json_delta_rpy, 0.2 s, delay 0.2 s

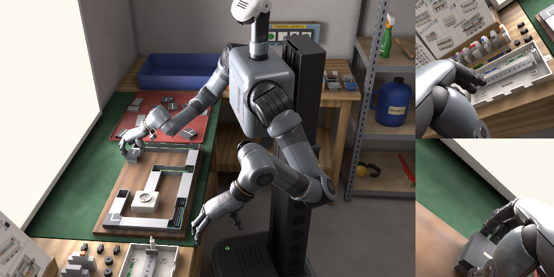R 534 -162 857, 11 -7 -99, 95 -27 13, 41, tips 17 18 123, 26 76 124, 6 75 124, -14 43 56. L 298 504 1024, 0 0 -100, -100 0 0, 96, tips 17 13 122, 29 -106 123, 6 -107 125, -18 -107 121. Base. Camera 438 1307 1839, -13 -83 -54, -98 17 -4

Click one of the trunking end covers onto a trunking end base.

{"right": {"position": {"x": 0.3, "y": -0.6, "z": -3.1}, "rotation": {"roll": 0.9, "pitch": 2.7, "yaw": 0.1}, "grip": 0.28}}
